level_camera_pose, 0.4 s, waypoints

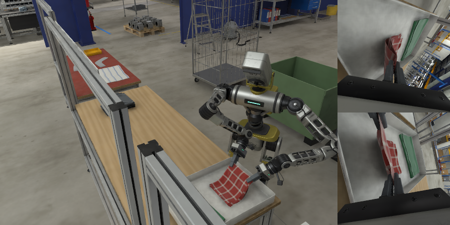R 306 1075 1170, -49 59 -64, -56 -78 -29, 4. L 373 1077 1044, -81 59 -4, -56 -78 -29, 5. Base. Camera 1977, -3 51 86, 100 6 0
R577769543451559436444422471004 L593769511419559496444422471005 B500500500

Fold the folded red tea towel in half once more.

R575767542449556435447420472003 L592767510417556495447420473004
